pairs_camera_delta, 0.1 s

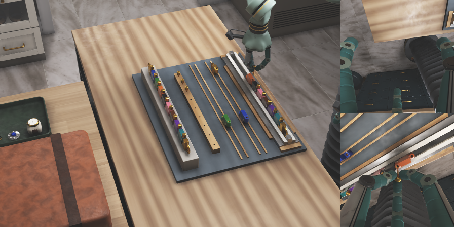R 284 -159 1853, 1 74 67, 68 -50 54, 7, tips 0 -10 146, 11 6 146, -11 6 146. L 479 58 1349, 2 74 67, -64 -51 58, 142, tips 0 82 147, 71 -41 147, -71 -41 147. Base. Camera 2136, -2 -74 -67

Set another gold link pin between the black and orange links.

R: position x=+2 y=+0 z=+1 rotation rx=+0.0 ry=+0.2 rz=-0.3 grip=-7 thumb thumb_x=+0 thumb_y=+10 thumb_z=-5 index index_x=-14 index_y=-6 index_z=-8 middle middle_x=+13 middle_y=-8 middle_z=-8 | L: position x=-1 y=+1 z=+0 rotation rx=+0.0 ry=+0.0 rz=+0.0 | base forward=+0 left=+0 turn_left=+0.0
